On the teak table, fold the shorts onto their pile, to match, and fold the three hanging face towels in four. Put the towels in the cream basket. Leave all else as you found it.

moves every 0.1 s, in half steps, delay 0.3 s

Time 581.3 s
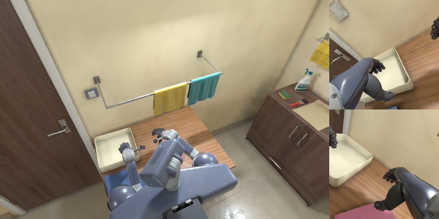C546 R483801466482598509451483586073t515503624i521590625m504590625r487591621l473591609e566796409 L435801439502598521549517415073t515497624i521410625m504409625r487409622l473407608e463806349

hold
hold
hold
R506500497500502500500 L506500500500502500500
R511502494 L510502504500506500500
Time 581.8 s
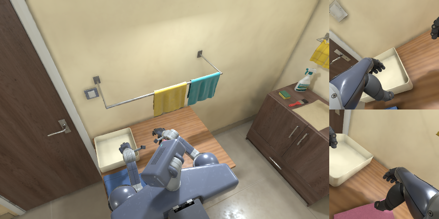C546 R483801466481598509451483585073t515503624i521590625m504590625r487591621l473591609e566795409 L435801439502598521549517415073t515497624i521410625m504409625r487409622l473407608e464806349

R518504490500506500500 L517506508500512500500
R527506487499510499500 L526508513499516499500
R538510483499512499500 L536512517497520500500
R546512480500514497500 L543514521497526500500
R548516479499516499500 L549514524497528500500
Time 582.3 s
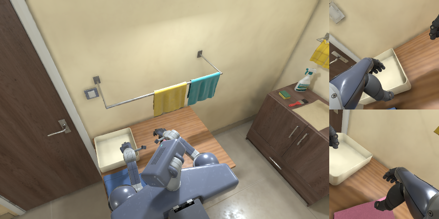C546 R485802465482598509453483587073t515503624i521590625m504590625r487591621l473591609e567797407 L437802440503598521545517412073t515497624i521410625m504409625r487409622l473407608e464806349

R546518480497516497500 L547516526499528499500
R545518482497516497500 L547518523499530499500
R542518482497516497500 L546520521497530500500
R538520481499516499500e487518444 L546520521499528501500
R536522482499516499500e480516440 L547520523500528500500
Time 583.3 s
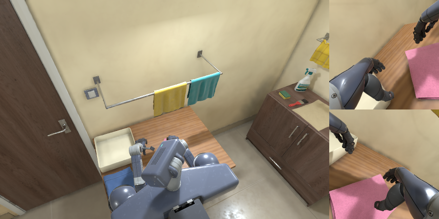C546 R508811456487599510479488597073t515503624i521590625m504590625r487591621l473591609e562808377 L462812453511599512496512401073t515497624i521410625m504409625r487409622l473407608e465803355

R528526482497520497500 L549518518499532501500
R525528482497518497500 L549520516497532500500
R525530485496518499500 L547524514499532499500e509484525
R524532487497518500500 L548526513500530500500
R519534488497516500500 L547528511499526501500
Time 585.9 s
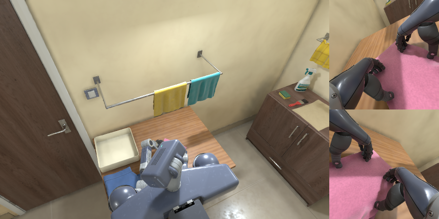C546 R524839449490599507518495598072t515503624i521589625m504590625r487590621l473589609e525801343 L494839464512599496435505424072t515497624i521411625m504410625r487410622l473410609e467794371

Rt500506500i500495500m500495500r500495500l499505498 Lt500494500i500505500m500505500r500505500l500504500
Rt500507500i500495500m500495500r500495500l499508498 Lt500494500i500505500m500505500r500505500l500505500
Ri500495500m500495500r500495500 Lt500493500i500505500m500505500r500505500l500505500
Rt500507501i500495500m500495500r500495500 Li500505500m500505500r500505500l500504500
Ri500495500m500495500r500495500 Lt500494500i500505500m500505500r500505500l500505500
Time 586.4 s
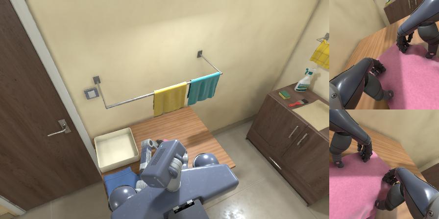C546 R523839449490599507518495598060t515506624i521580625m504583625r487582621l474583611e525801343 L494839464512599496435505424060t515493624i521419625m504417625r487418622l473420609e467794371

Rt500506500i500495500m500495500r500495500 Lt500494500i500505500m500505500r500505500l500505500
Rt500505500i500495500m500495500r500495500 Lt500494500i500505500m499505500r500505500l500505500
Rt500505500i500495500m499495500r500495500 Lt500494500i500505500m499505500r500505500l500505500
Rt500506500i500495500m499494500r500495500 Lt500494500i500505500m500505500r500505500l500505500
Ri500495500m500494500r500495500 Lt500494500i500505500m500505500r500505500l500505500
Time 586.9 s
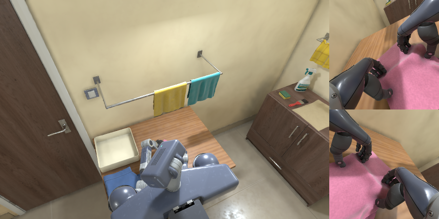C546 R523839449490599507518495598050t515510625i521572625m505577626r487575622l473590609e525801343 L494839464512599496435505424049t515489624i521426625m505423625r488425622l473428609e467794371

Ri500495500m500494500r500495500 Lt500494500i500505500m500505500r500506500l500505500
Rt499506500i500495500m500494500r500495500 Lt500494500i500505500m500505500r500506500l500505500
Ri500495500m500494500r500495500 Lt499494500i500506500m500505500r500506500l500505500
R501506499t500506500i500494500m500494499r500495500 Lt499494500i500506500m500505500r500506499l500505500
Rt500506500i500494500m500493499r500495500 Lt500494500i500507500m500506500r500506499l500505500
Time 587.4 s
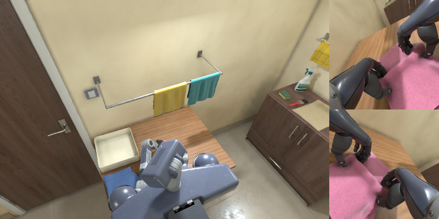C546 R523839449490599507518495598040t516513624i521565626m504570626r488568622l473590609e525801343 L494839464512599496435505424037t516484624i521433626m504430625r488432622l472436609e467794371

Rt500507500i500494500r500495500 Lt500493500i500507500m500506500r500506499l500506500
Rt500507500i500493500m500495500r500495500 Lt500493500i500508500m500506500r500505500l500506500
Rt500507500i500493499m500495500r500495500 Lt500492500i500508499m500506500r500505500l500506500
Rt500508500i499492499m500495500r500494500 Lt500491499i500509498m500506499r500505500
Rt499508499i499493498m499494499r500494500 Lt499495499i500509497m500507499r500506500l501503500
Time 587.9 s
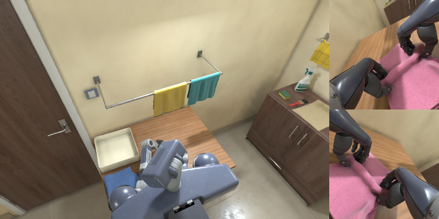C546 R523839449490599507518495598028t515517625i521557626m504562625r488560622l473590609e525801343 L494839464512599497435505424025t515480625i521441626m504437626r488440622l472445609e467794371

Rt499509499m499494499r500494500 Li499507498m500506499r500506499
Rt499503500m500495500r500494499 Lm500506500r500506499
Rt500502500i500496499m500495500r500495499 Lm500505500r500506499
Rm500495500 Lm500506500r500505500
Rm500494499 Lt500493500i500501500m500502499
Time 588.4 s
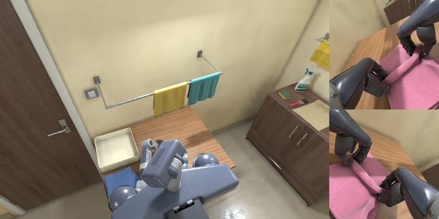C546 R523839449489599507518495598016t515522625i521550626m504556625r488552622l472590609e525801343 L494839464512599497435505424014t515476625i522449625m504445626r488447622l472451610e467794371

Rt500505499i500499500m500496499 Lt501479495i499508497m500504497
Rt501520496i499492497m501496498 Lt503465488i498516493m500508495
Rt502534489i498485493m501492495l500499500 Lt505457481i497522489m500512494
Rt504542483i497480490m501489494l500498501 Lt505461482
Rt504539483i497479489 L496506499t505460482m503512495
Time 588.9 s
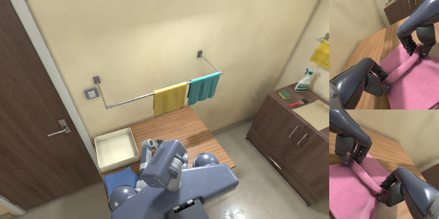C546 R523839449489599507518495598013t515522625i521548625m504551626r488547621l472590609e525801343 L494839464512599497435505424009t515474625i521450625m504449626r487451623l473451610e467794371

Rl500498501 Li497522489
Rt504538483m500489495l500499500 Lt505459481m503512494
Rt504538483m500488494
Rt504539482l501501500 Lm502513494
Rm502488494 Lt504459481
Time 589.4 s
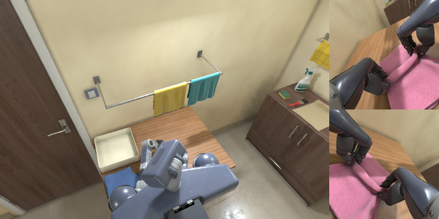C546 R523839449489599507518495598005t516529624i521548625m505550625r488547621l472588610e525801343 L494839464512599497435506424003t515470624i521451625m502451626r487452622l473451610e467794371

Rm499488494 Lm499513493
hold
hold
hold
R503502497 L496502499
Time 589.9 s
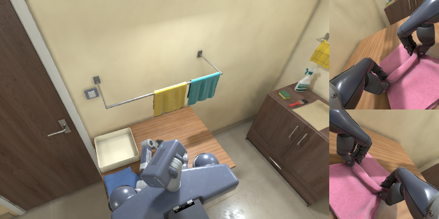C546 R523839449489599508518495598004t516529624i521548625m503548625r488547621l472588610e525801343 L494839464512599497435506424003t516470625i521452625m505451626r487452622l473451610e467794371

R503496497 L496496499
R501486499501500499500 L496484499501500501500
R503472497 L497472497503500500500
R501464496 L497464497
R503462497503500497500 L500462497503500500500
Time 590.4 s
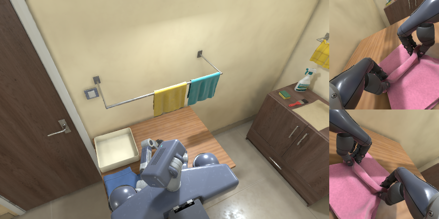C546 R523838449490599507518495598004t516529624i521548625m505549626r488547621l472588609e525801343 L494838464512599496435505424003t515470625i521452625m503451626r487453622l473451610e467794371

R503464497 L499462499504500498500
R501466496503500500500e497500506 L499466499
R501474499 L497474500
R501484499 L497482500
L499490499
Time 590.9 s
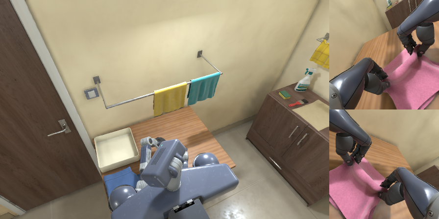C546 R523829449491599509518493598004t516529624i521548625m505549626r488547621l472588609e526802343 L494829463513599499435508424003t515469625i521451625m503451626r487453622l473451610e467795371

hold
L499498499
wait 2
Re524508504
Re550516509
Re555518511
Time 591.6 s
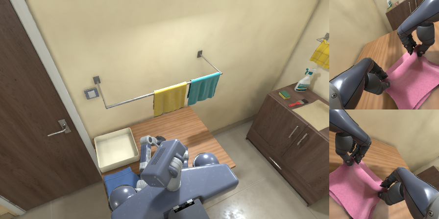C546 R524826449491599510518492598004t516530624i521548625m505549626r488547621l472588609e526802344 L494826464513599499435508424003t515469625i521451625m503451626r487453622l473451610e468794371

Re551516513
Re547514514
Re543510513
Re537508513
Re533506512
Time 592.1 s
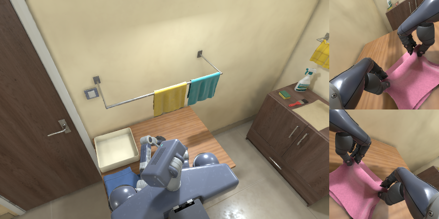C546 R524826449491599510518492598004t516530624i521548625m505549626r488547621l472588609e536805346 L494826464513599499435508424003t515469625i521451625m503451626r487453622l473451610e468794371

Re530506512
Re526504511
Re523504511
Re521504509
Re520502511
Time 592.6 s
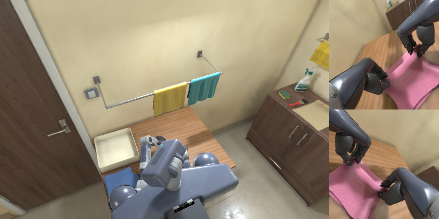C546 R524826449491599510518492598004t516530624i521548625m505549626r488547621l472588609e546807349 L494826464513599499435508424003t515469625i521451625m503451626r487453622l473451610e468794371

hold
Re517502508
R501496496 L497494497
R500488497 L497488497
R500476497501500499500 L496476499501498499500
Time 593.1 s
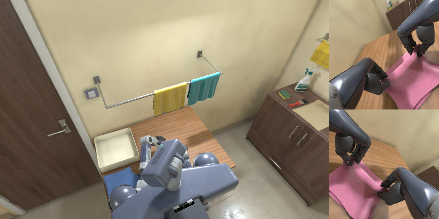C546 R524826449491599510518492598004t516530624i521548625m505549626r488547621l472588609e551808351 L494826464513599499435508424003t515469625i521451625m503451626r487453622l473451610e468794371

R497460497501498499500 L494460497
R494446497501496499500 L490446496503496500500
R491436497503494497500 L486436495503494500500
R487434499503492497500 L481434491504494498500e507494507
R483438498503492497500 L477438489504492498500
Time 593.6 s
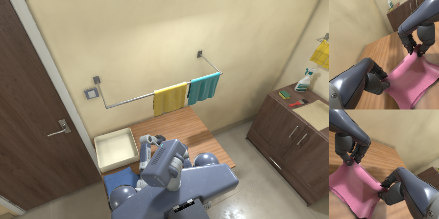C546 R523821449491599511518491598004t516530624i521549625m505549626r488547621l472588609e552808354 L493821463514599500436509424003t515469625i521451625m503451626r487453622l473451610e468794372

R476444499506490497500 L471444489504490498500
R465450500507486498500 L461450488506488497500
R451454503507482498500 L450456486507486498500
R438456505508480497500 L440458485508484497500
R429462505510480495500e477494553 L433462483508482497500
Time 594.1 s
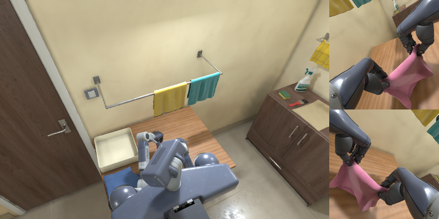C546 R519805450492599514511487599004t516530624i521549625m505549626r488547621l472588609e550810367 L489805462515599504441512420003t515469625i521451625m503451626r487453622l473451610e469793372

R422466506511480497500 L427466484508482497500
R421472508511480500500 L426472485510482498500
R424480508511480500500 L423478485510480498500
R427488508510480498500 L427482486508482500500
R428494509508482500500 L429490488508484500500
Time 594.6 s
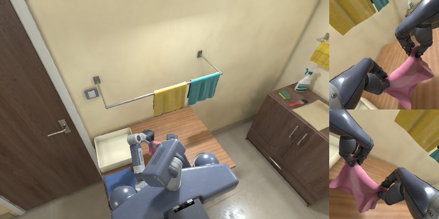C546 R502794452492598520493479598004t517530624i521549625m505549626r488547621l472588609e546809382 L472795459516598515455520413003t514469625i521451625m503450627r487453622l473451610e465795370

R431498512508484500500 L430496489508484500500e490506493
R430498510508484500500 L430496492508484500500
R430498510509484503500 L429498491508484500500
R430498510509484503500 L428498492508484500500
R427498511507486501500m500488493 L428498495507484501500
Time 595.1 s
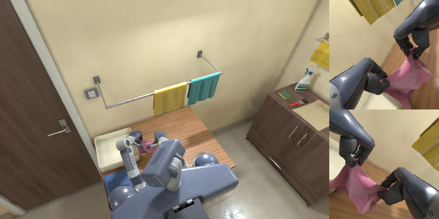C546 R482791455490596527476471593004t517530624i521549625m505549626r488547621l472588609e540807390 L452791456513596525470528409003t513469625i521451625m503450627r487453622l473451610e461798368

R428498512507486501500 L426498496507484501500
R428498515509486503500 L428500498507486501500
R431498517509486503500 L428500498507486501500
R433500519507486501500 L429498502507486501500t507460481
R434500520506488503500 L432498505507486501500e488490513
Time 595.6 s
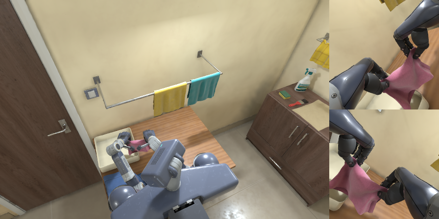C546 R462791459485594532464465586004t518530624i521549625m504549626r488547621l473588609e534803397 L432790455509594534483535408003t513468624i521451625m503450627r487452622l473451610e457799367

R437498523506490503500 L435498507507488501500e488488516
R440500526506490503500 L438498510507488501500e485488516
R441504527506490503500 L438500513507488501500e482490516
R441508530506490503500 L440504517506490503500e481488518
R444512533506492503500 L440512523506490503500e479486519
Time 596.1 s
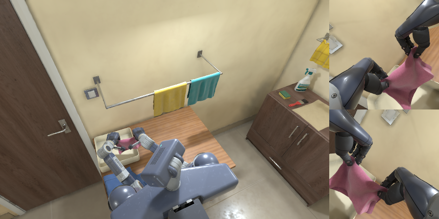C546 R443791465480591535455460579003t518531624i521549625m504548626r488547621l473588609e527798403 L413791457504591540494541409003t512468624i521451625m503449627r487452622l473451610e453797369

R446516537506492503500 L441516527506490503500
R449522540506492503500 L443520528506492503500
R450524541506492503500 L444522533506492503500
R457522539504494501500 L450522533504492501500
R466518533503496503500 L458518527503494503500
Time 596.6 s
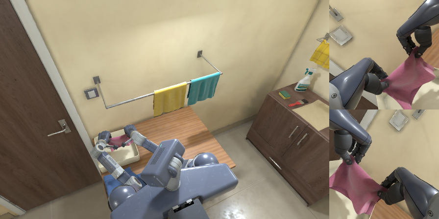C546 R426794474476590537449455573003t519531624i521550625m504548626r488547621l473588609e520791409 L396793463499589545502545411003t512468624i521451625m503449627r487452622l473451610e447794374

R478514526 L471514519503496503500
R491510516 L482508510
R499504510503500500500 L490502505501498501500
hold
R507500501500500500500
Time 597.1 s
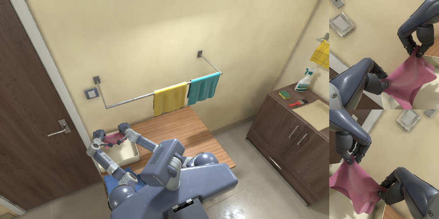C546 R414799484472588538446453569003t519531624i521550626m504548626r488547621l473588609e513784413 L383799472495588548506548412003t512468624i521451625m503449627r487452622l473451610e442790378

hold
R509500503
hold
hold
hold
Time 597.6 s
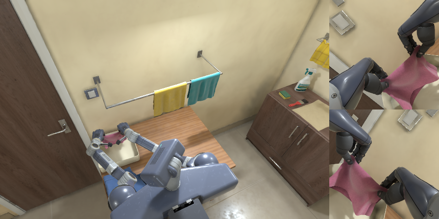C546 R413800484472588539445452569003t519531624i521550626m504548626r488547621l473588609e512783413 L382800473495588548507548413002t512468624i521451625m503449627r487452622l473451610e441789378

hold
R507500504503500500500 L500496500501498501500
R506500508504500501500 L499498501504498501500
R506502514507502501500 L497500506507500504500
R503504520511502503500 L495502511511500505500
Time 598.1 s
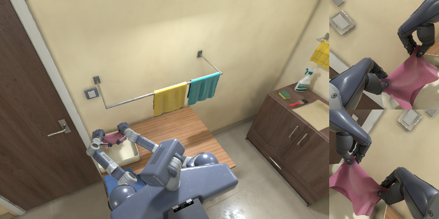C546 R413800484472588539445452569003t519531624i521550626m504548626r488547621l473588609e512783413 L382800473495588548507548413002t512468624i521451625m503449627r487452622l473451610e441789378

R502508521514502505500 L493506516514500505500
R501510523516502507500 L492510514516500507500
R502514521514500505500 L493512513516500507500
R505518518514500505500 L495516511516498507500
R505520515514502505500 L495518509513498507500
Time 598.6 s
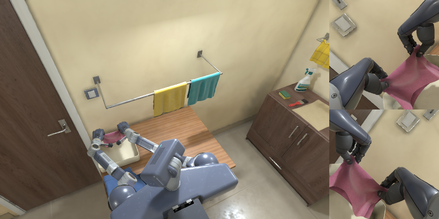C546 R411801488469583546447445565003t519531624i521550626m504549626r488547621l473588609e512783413 L381801476492583555505555417002t512468624i521451625m503449627r487452622l473451610e441790378

R506524511513502504500 L496522504511498505500
R507524510510500504500 L496522502511500505500
R507526507510500504500 L497524500510500504500
R509528503509502503500 L499526499507498504500
R511530500507502501500 L500530494506498503500
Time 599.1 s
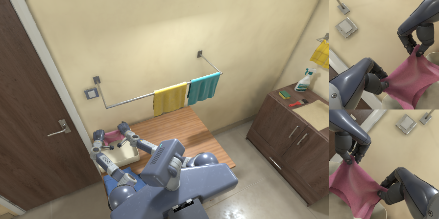C546 R410806493465575556450435557003t519532624i521550626m504549626r488547621l473588609e511784412 L379806480487575564502565424002t512467624i521451625m503449627r487452622l473451610e441791376

R514530497 L503530489506500503500
R514530491503502503500 L505528483i497523488
R518522481500502500500 L508516474500500500500
R522510471 L512506464497500500500
R526502464496502499500 L514500459496500499500
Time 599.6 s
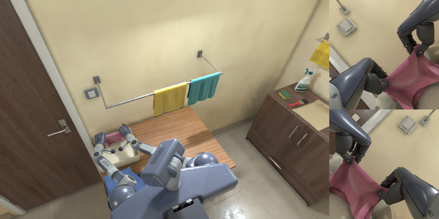C546 R410813493463571560451430553003t519532624i521550626m504549626r488547621l473588609e510784411 L379814480485571569501570429002t512467624i521450625m503449628r487452622l473451610e441792375

R527502462491502497500 L516500457493500496500e521518478
R525504468490502496500 L514504461490500496500e518514481
R520508473491502495500 L513508466490498496500e512512484
R519512474489502495500 L510510469490500496500t507460481
R519516477487500493500 L509512470487500496500
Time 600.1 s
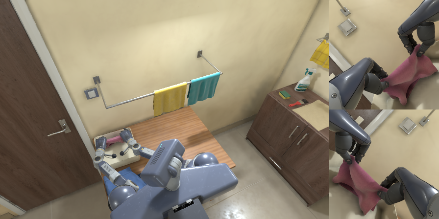C546 R413817484464573557451433555003t519532624i521550626m504549626r488547621l473588609e516791406 L382817472486573567501568426002t512467624i522451625m503449628r487452622l473451610e445798369

R518518478487500493500 L509514473486500495500
R518516481486502495500 L509516473486500495500
R518516481486502495500 L508514474486500495500
R516518483487502493500 L508514477486500495500
R517518485487502493500 L506514479486500495500
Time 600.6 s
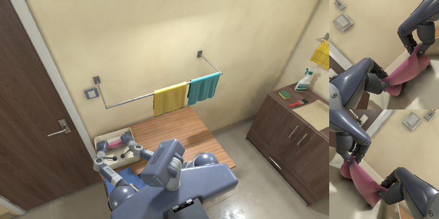C546 R416821477467581549447441561003t519531624i521550626m504549626r488547621l473588609e519795403 L385821464490581558504559419002t512467624i522451625m503449627r487452622l473451610e448800364

R515518487487502493500 L505516477486500495500
R512520487487502493500 L504516479487500496500
R512520487487502493500 L505516480487498496500
R514520488487500493500 L504516482486498495500
R515520487484500493500 L504518482486500495500
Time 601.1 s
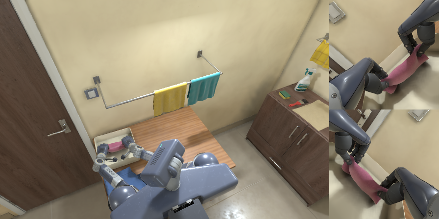C546 R418825471471587539445452568003t519531624i521550626m504548626r488547621l473588609e520796402 L387826459494588548507548413002t512467625i522451625m503449627r487452622l473451610e448801363

R514520488486502495500 L505518483487500496500
R514518491487502493500 L505516483487500496500
R514518491490500493500 L504514484489500495500
R511514494491500495500 L503512489491500497500
R511512497493502496500 L503510491493500499500
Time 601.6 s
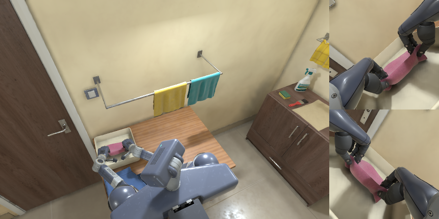C546 R420831467475593528443463574003t519531624i521550626m504548626r488547621l473588609e520796401 L389831454498593537509537408002t512468625i522451625m503450627r487452622l473451610e448802362

R511506500 L501506493
hold
L500502494
hold
hold
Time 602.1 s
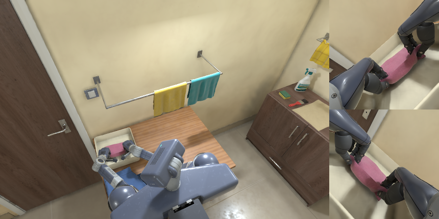C546 R421834465478595522442470576003t519531624i521550626m504548626r488547621l473588609e520796402 L390834452500595531510531405002t512468625i522451625m503450627r487452622l473451610e448801362

R509498503 L498496496500500500500
R507492504503500500500 L497490497501500501500
R507482507509500503500 L497482500507500504500
R507476507511502503500 L499474501511500505500
R507472507511502503500 L497472500511500505500
R506474508511502503500 L497470500511500505500
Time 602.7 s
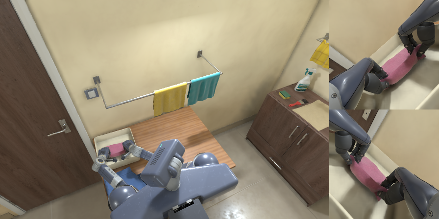C546 R421833465477595523442468575003t519531624i521550626m504548626r488547621l473588609e520796402 L389833453500595532510532406002t512468625i522451625m503450627r487452622l473451610e448801362

R507480507510502504500 L499476501510498504500
R507486504506500503500 L497484500506498503500
R507494504503500500500 L499490499
L500494497
R509500503
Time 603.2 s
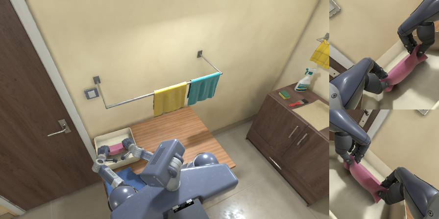C546 R420826466474591532444458572003t519531624i521550626m504548626r488547621l473588609e521797401 L389826454496591542509542410002t512467625i522451625m503450627r487452622l473451610e449802361

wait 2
R511506500499502499500 L501502493
R513512495 L503508489497502500500
R514518491494502497500 L504516484494502497500
R515522490493502496500 L504522482493502496500
R514524488491502495500 L504522482491500497500
